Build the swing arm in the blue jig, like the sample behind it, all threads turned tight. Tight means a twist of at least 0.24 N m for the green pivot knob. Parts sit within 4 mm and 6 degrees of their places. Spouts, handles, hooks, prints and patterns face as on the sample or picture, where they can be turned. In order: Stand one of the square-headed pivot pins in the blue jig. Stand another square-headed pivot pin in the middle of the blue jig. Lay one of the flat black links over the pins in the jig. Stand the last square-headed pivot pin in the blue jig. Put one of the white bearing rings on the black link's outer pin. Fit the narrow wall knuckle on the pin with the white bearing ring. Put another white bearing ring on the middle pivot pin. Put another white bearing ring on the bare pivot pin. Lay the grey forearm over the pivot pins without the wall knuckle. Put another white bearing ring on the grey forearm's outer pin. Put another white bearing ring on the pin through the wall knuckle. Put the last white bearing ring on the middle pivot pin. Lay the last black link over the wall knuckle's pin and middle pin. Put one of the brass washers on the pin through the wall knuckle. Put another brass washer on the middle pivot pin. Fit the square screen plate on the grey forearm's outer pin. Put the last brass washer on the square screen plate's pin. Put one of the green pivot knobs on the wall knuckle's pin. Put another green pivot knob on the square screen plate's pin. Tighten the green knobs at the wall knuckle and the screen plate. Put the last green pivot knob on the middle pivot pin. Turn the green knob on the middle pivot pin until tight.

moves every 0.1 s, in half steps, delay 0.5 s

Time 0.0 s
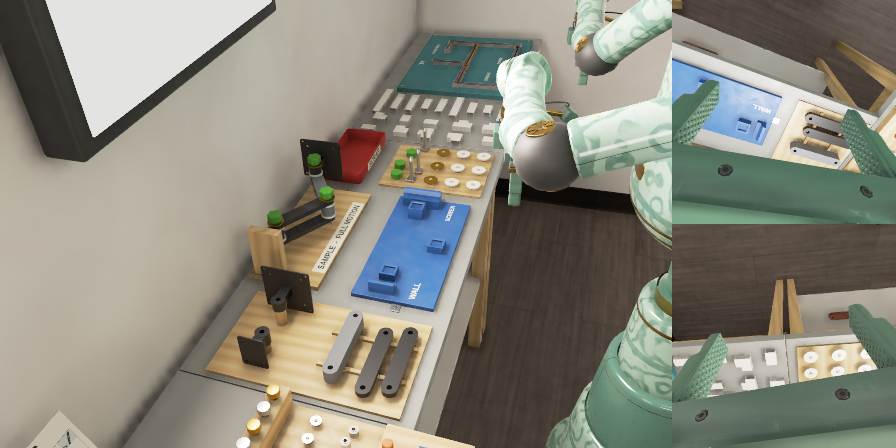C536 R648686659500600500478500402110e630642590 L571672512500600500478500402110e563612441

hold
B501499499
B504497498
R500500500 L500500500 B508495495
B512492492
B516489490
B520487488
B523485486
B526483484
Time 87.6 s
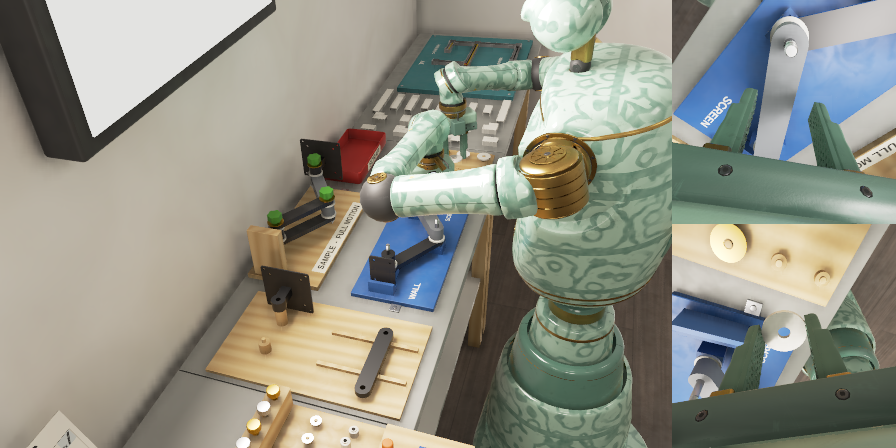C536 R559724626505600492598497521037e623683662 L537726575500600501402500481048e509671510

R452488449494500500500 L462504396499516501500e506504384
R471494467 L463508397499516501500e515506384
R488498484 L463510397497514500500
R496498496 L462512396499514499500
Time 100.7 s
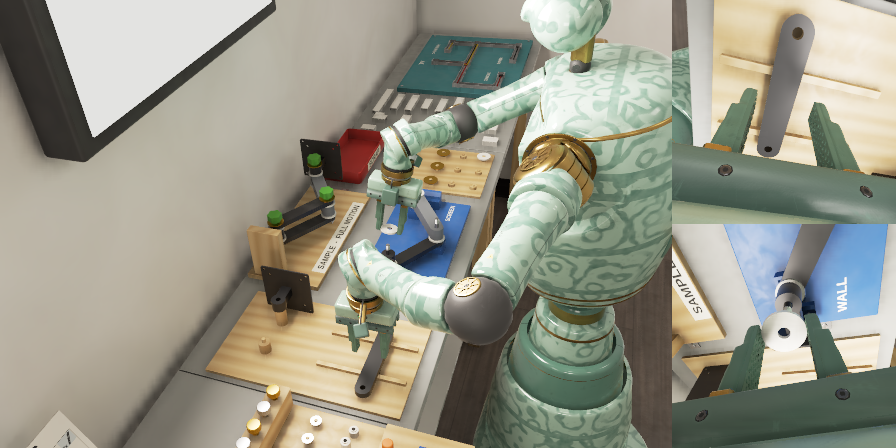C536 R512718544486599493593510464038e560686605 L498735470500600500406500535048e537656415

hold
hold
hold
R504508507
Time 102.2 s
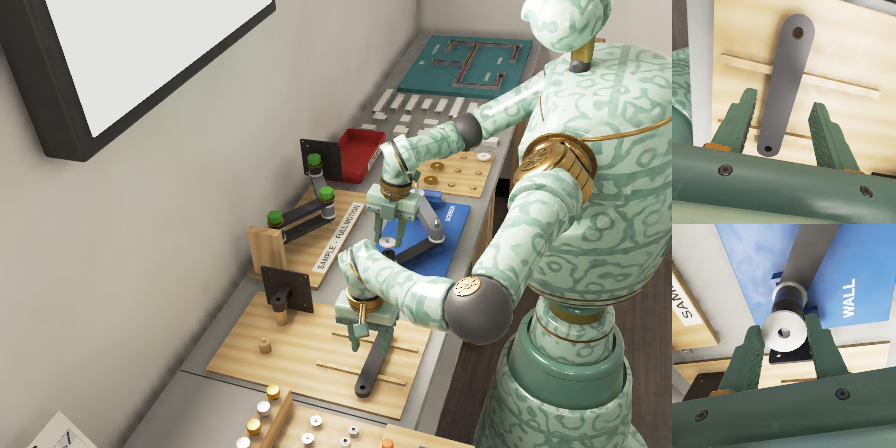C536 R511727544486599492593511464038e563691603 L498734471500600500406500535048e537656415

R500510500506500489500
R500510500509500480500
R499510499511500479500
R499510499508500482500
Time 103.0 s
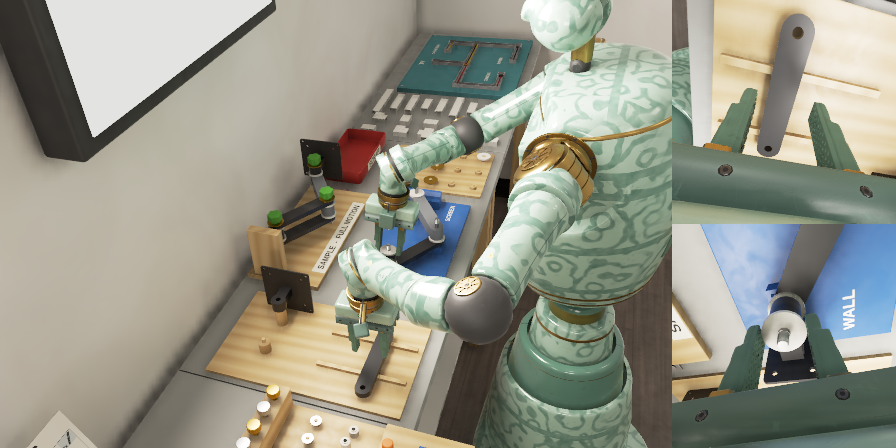C536 R512732544493600496593505464038e562691600 L498734471500600500406500535048e537656415

R500500500500500500513
hold
hold
hold
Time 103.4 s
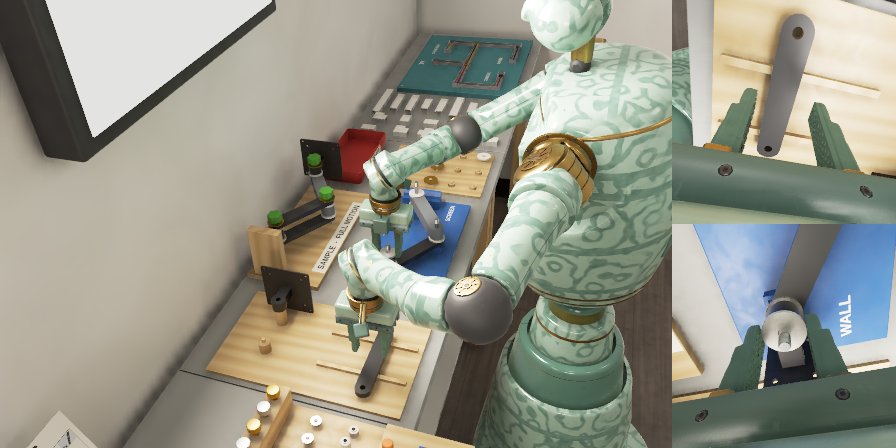C536 R511734544502600500593498464038e560688595 L498734471500600500406500535048e537656415

R503494500
R501484501
R503472506
R510462513500496500500
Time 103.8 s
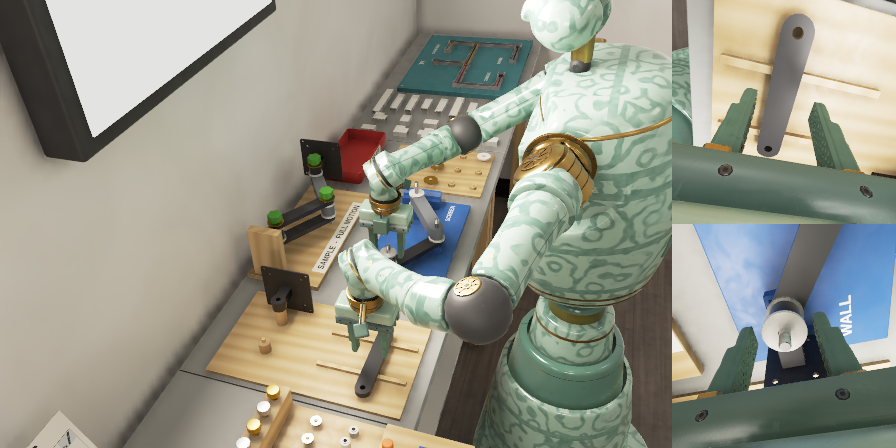C536 R511734544502600500593498464051e560688595 L498735471500600500406500535048e537656415

R522460532500494500500e500492541
R535460558500492500500
R549464578500490500500
R555472588499488499500
R557480592500488497500e534494600
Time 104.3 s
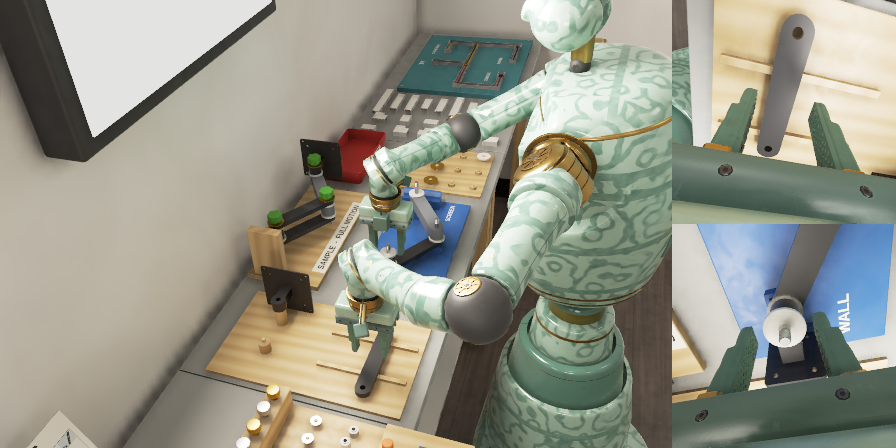C536 R511731544502600500593498464051e559687596 L498734471500600500406500535048e537656415

R558486594501488499500e543496595
R561490594501488499500e551498592
R561494594500488497500e558498588
R561498594500488497500e567500583
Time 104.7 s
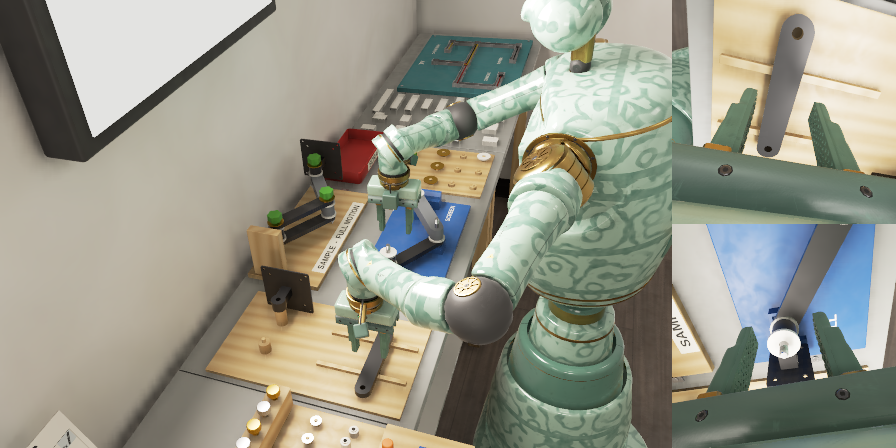C536 R518723555501600500595499469051e561685610 L498735471500600500406500535048e537656415

R559500595500488497500e576502577
R559502595501488499500e583504570
R561506594501488499500e589504565
R560508592501488499500e596504558
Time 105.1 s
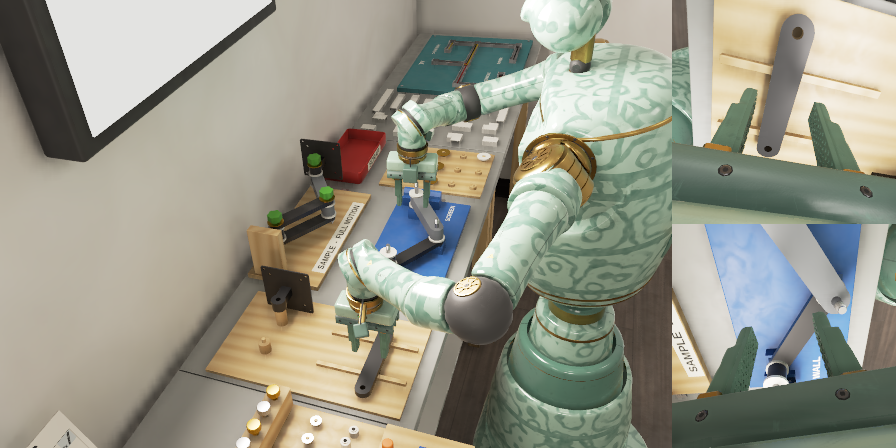C536 R529719573500600500597500478051e569684630 L498734471500600500406500535048e537656415

R558510594501488499500e602506550
R558510594501488499500e606506540
R561514594501488499500e609504534
R560516592501488499500e611500527
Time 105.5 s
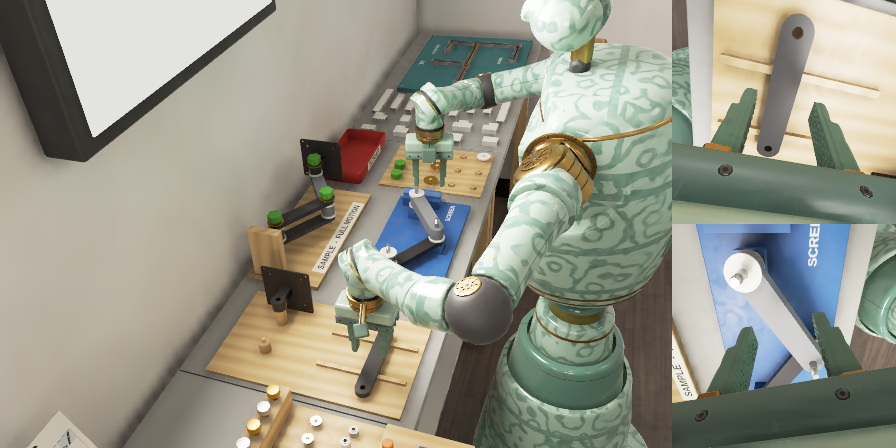C536 R542719593501600499599499486051e585685646 L498734471500600500406500535048e537656415

R557518592501488499500e608496519
R557520592500488500500e609490510
R558524591500488500500e606486505
R558526591501488499500e599480500
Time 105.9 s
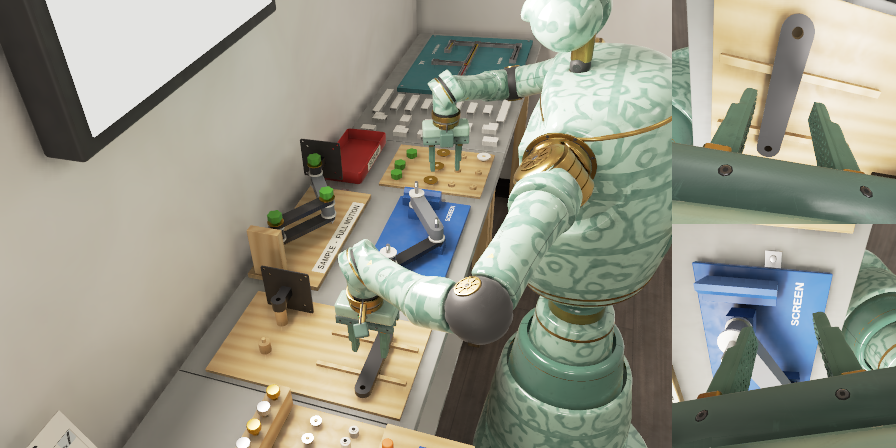C536 R554720612501600500600499495051e606686657 L498734471500600500406500535048e537656415

R557528589501488499500e588474497
R555532588501488499500e579474494
R555536588500486500500e572478489
R551538584501486501500e561490483
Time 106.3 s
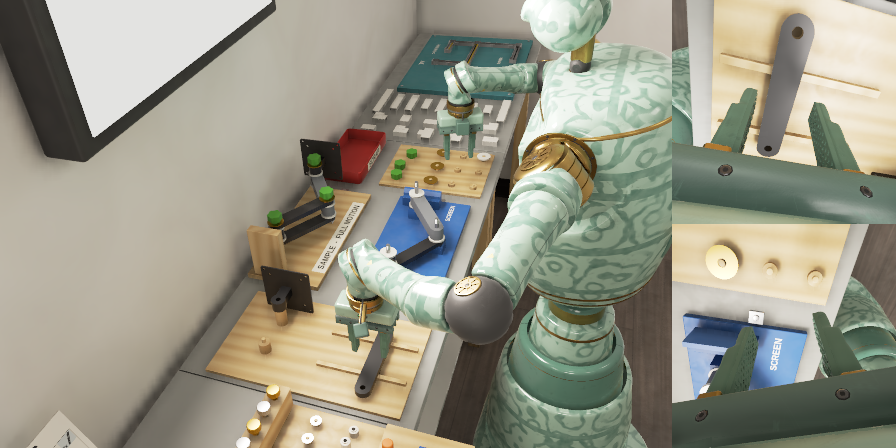C536 R566724631501600499600499504051e629685661 L498734471500600500406500535048e537656415

R547540574503488500500e546506479
R538536558501492499500
R527526540501494499500
R515514522
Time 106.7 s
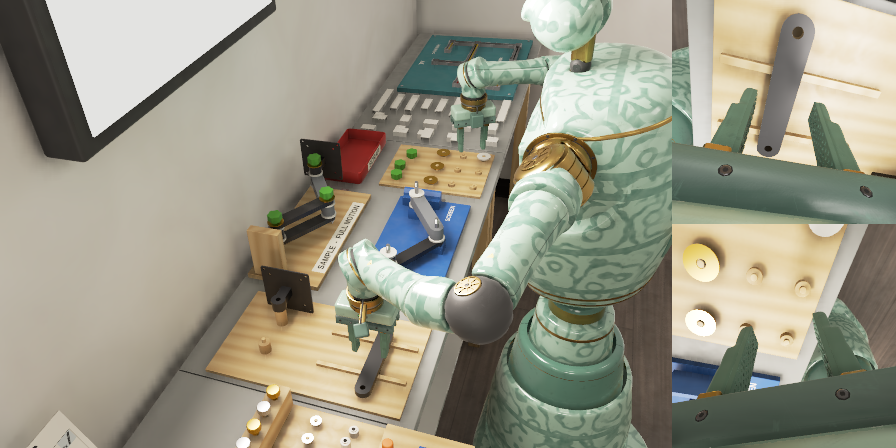C536 R577730649501600500599499512051e648681660 L498735471500600500406500535048e537656415

hold
R501500501500500500500
hold
hold
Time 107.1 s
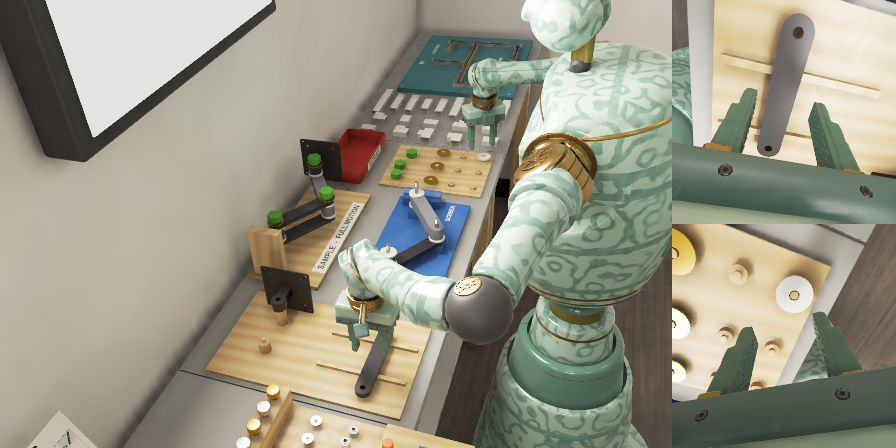C536 R587738665501600500598499520051e658681656 L498734471500600500406500535048e537656415

R500510497
R500520497
R501532499
R501536501
